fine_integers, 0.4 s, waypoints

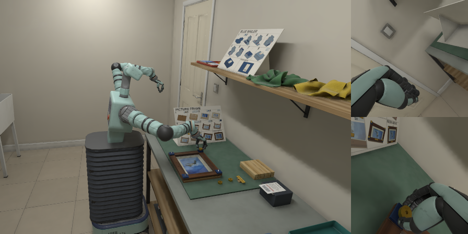R 548 -311 897, -1 1 -100, 100 -6 -1, 19, tips 12 25 104, 20 55 105, 5 56 105. L 411 362 1155, 1 0 -100, -100 3 -1, 0, tips 12 -36 104, 20 -41 105, 6 -43 105. Base. Camera -103 -1666 1635, 30 90 -33, 95 -30 5
54804,-31114,89651,-22761,-21487,39,1873,1194,2454,10397,2018,5535,10522,502,5638,10491,41091,36166,115526,-21839,22525,-76,0,1173,-3596,10394,1991,-4146,10537,552,-4340,10479,0,0,0

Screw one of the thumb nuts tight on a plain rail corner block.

54971,-31087,89708,-29451,-10862,-43,419,1386,3304,10197,1905,5097,10398,505,5218,10364,41076,36219,115515,-21840,22527,-97,0,1206,-3857,10291,1937,-3977,10514,558,-4142,10425,3,-8,-1
